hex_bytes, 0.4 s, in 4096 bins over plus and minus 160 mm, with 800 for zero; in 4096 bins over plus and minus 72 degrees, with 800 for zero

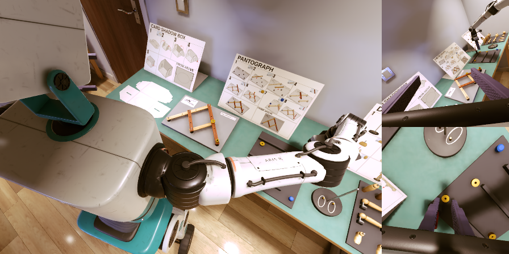R 499 768 343, 0 100 0, -100 0 -3, 30. L -392 442 570, 96 19 19, 12 32 -94, 128. Base. Camera 835, -4 82 56, 100 4 0

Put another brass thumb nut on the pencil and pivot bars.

7FA80383A7FF8007F9C39800800800800800800000800800800
